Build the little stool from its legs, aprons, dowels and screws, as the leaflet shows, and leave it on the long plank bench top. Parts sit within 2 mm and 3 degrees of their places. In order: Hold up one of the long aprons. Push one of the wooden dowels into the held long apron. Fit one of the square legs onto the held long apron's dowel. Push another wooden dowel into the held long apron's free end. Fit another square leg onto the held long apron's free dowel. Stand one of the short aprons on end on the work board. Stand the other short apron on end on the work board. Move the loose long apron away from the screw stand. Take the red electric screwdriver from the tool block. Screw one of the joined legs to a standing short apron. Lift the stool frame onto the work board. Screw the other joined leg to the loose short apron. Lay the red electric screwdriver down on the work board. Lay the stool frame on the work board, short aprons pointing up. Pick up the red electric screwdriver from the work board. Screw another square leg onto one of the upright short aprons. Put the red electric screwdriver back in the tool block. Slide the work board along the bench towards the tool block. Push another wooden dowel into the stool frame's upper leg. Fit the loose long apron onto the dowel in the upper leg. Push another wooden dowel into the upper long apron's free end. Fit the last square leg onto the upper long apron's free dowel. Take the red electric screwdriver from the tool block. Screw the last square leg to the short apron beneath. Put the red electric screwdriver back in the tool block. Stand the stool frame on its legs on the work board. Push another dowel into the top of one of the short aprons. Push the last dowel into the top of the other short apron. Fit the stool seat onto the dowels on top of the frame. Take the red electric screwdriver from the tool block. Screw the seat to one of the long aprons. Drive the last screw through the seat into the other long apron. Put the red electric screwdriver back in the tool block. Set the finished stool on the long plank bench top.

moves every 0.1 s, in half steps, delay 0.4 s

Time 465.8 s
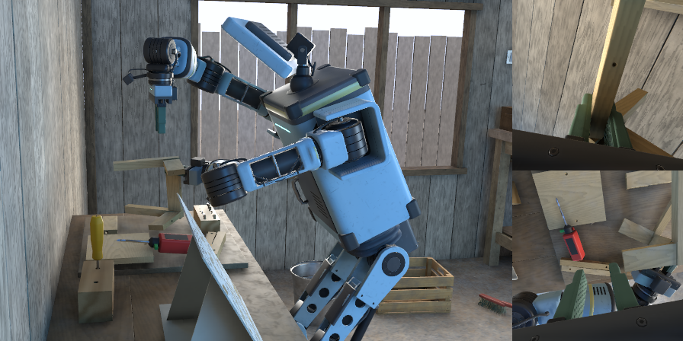C513 R438574676499600501470499595030e463540746 L436613728407499537463507408015e485601631

R465534553 L504524501495500509500
R449548575500502500500 L503528504
R444552582500504500500 L501518504
R443556586
R443554586500504500500 L502506498
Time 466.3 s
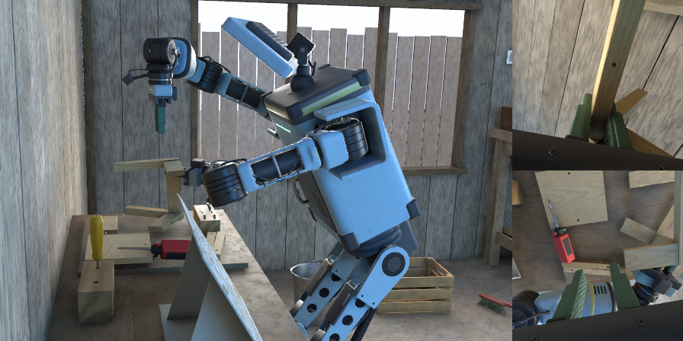C513 R436576679500600500471500596040e460542751 L436615728407498537463506407015e486602632

R441556587 L500504498
R442554582502504500500
R449548575
R460538560500502500500e497516539
R476522533
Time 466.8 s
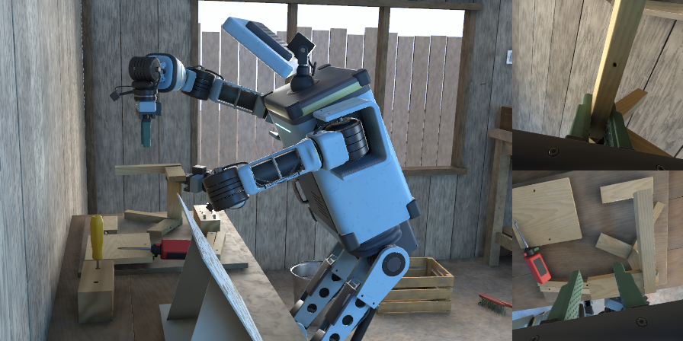C513 R422589699499600499474501596040e455549768 L436618729407496538462503407015e486604632

R491508511
hold
R500500500
hold
hold
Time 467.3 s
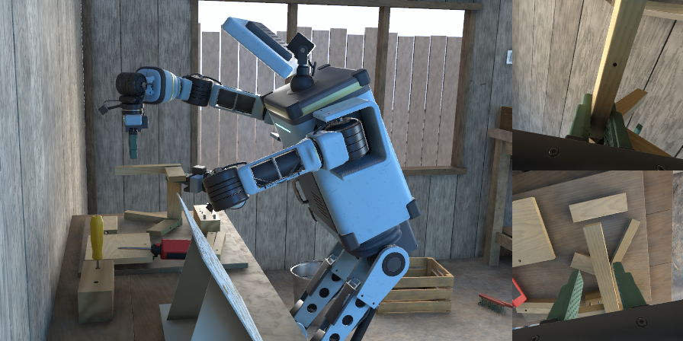C513 R410600717500600500476500597040e454555780 L436618729407496538462503407015e486604632

R498500498
hold
hold
hold
R500524500
R501546504500502498500
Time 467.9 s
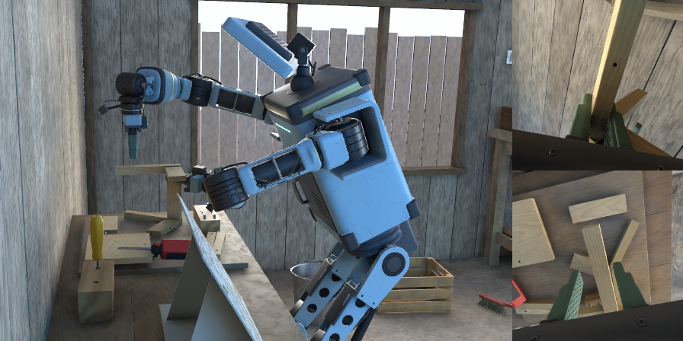C513 R410600717499600500476500597040e454555780 L436618729407496538462503407015e486604632

R500552514500510498500
R497540525500520500500
R497522537500532500500
R496508547500542500500
R501502550502544500500
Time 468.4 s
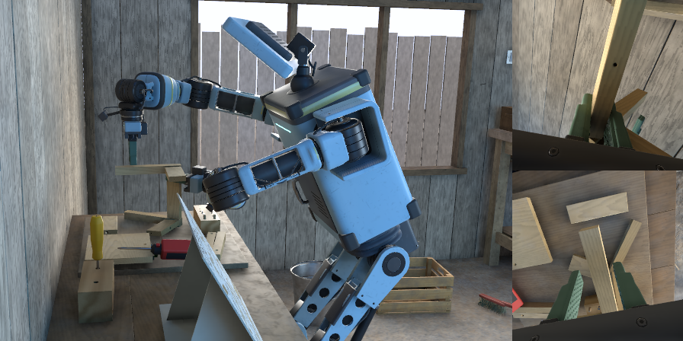C513 R410606717500600500477500597040e453557780 L436618729407496538462503407015e486604632

R505500550502544500500
R509498549500546500500
R511498549500544500500e514492547
R511498541500538500500e513488537
R510498531500530500500e512496533
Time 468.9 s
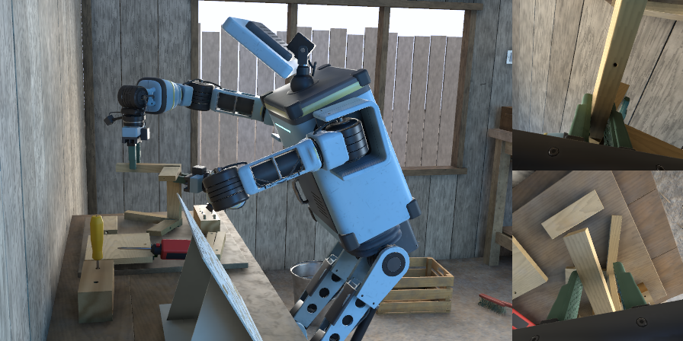C513 R410610728500600500510500599040e454560790 L436618729408497538462503408015e486604632

R506500517500516500500
hold
hold
R500500500
hold
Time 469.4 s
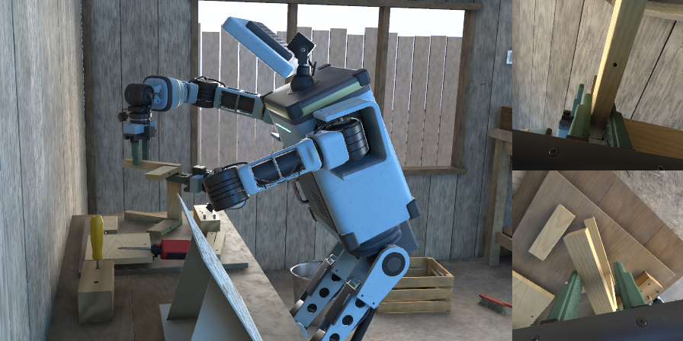C513 R413610739500600499543501590040e458559801 L436618729408496538462503408015e486603632

L500500500500500500500
hold
hold
hold
hold
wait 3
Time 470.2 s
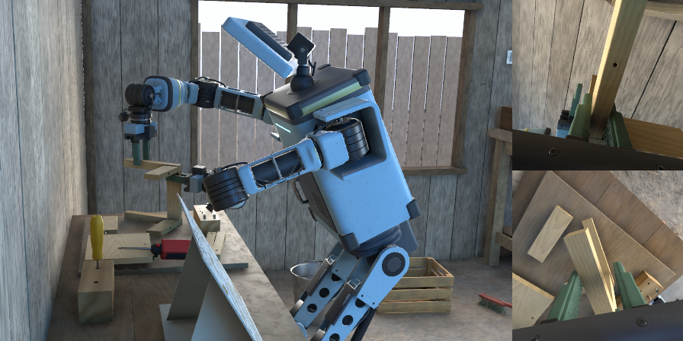C513 R413610739500600500544500590040e458559802 L436618729408497538462503408015e486603632

R500498498 L500500500500500500521
R497482496
R497464494 L504500497
R500444500 L523502489502498500500
R504436514 L544504480502500498500
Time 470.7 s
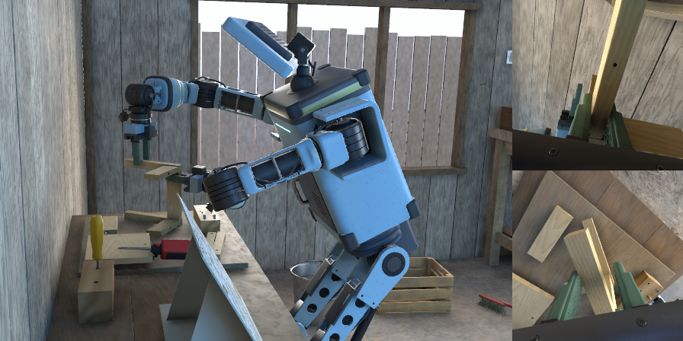C513 R413610739500600500544500590040e458559802 L436618729408497538462503408016e486603632

R511440541 L555504471505502491500
R519452568 L551502461510504485538
R523462584 L536506455518508471500
R523466584 L524508450527512458500e528486420
R519472568 L519508445530512452500e531476413
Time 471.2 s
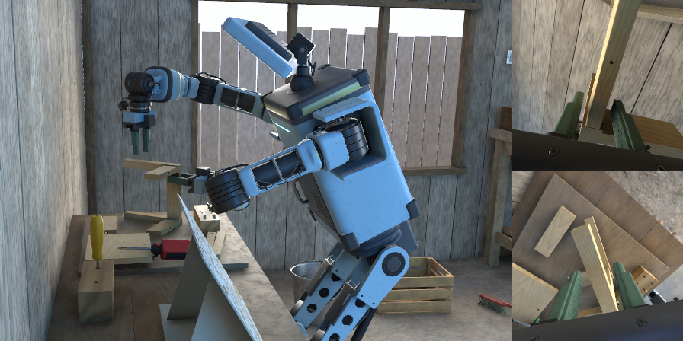C513 R413599740500600500544500590040e459555801 L441619727407497538462504408036e487605630

R515480549 L517506445530512450500e537470412
R509490525 L517508443529510448500e541466416
R503496508 L517506445527506446500
L513506446525502444500
L507500449523500445500
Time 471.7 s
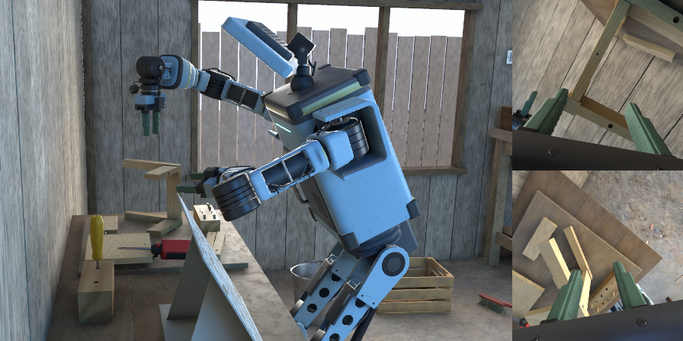C513 R418589759500600499544501590040e467553817 L451620714413516546460532414074e494603612

L500494454519498443500
L493486461517496443500
L486480468513494446500e508406481
L484478472511492448500e501402494
L482476474510490452500e502412498
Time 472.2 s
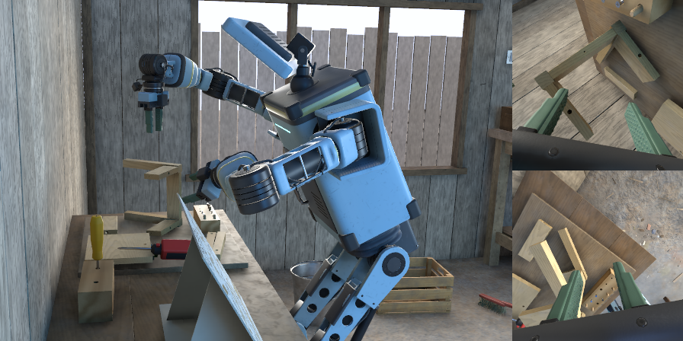C513 R419587762500600499544501590040e469553819 L454622699430543557483568428074e505592592

L480478474508490453500e499438506
L477474477506490453500e495474507
L476470475503488449500e489500510
L478470471503486443500
L476464471500484441500
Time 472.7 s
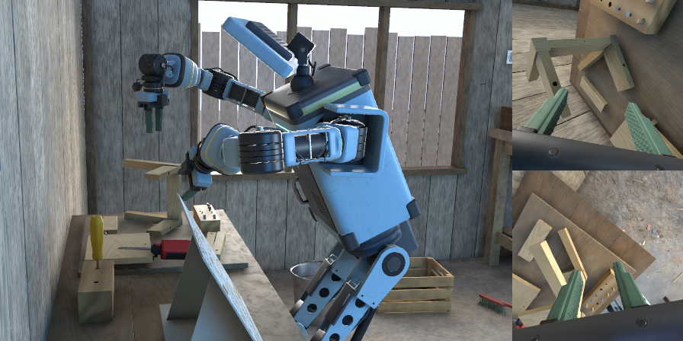C513 R419588762500600499544500590040e469552819 L450616690454565561526575439074e507566587

L474464473498482442500
L473464475494480442500
L474466483492480443500
L469476512491480445500e447476576
L464488545491480449500e438480599
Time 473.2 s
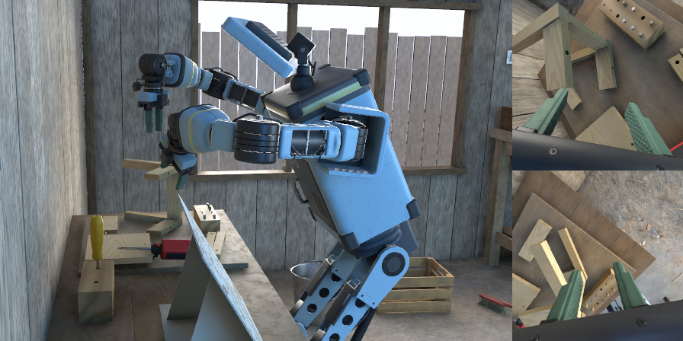C513 R419587762500600499544500590040e469552819 L444608683480578559563557447074e504565590

L466506581491486465500e440494609
L473518600493492481500e449506606
L480522591495496491500e465508589
L485520569497496494500e475510570
L491512538e487508538
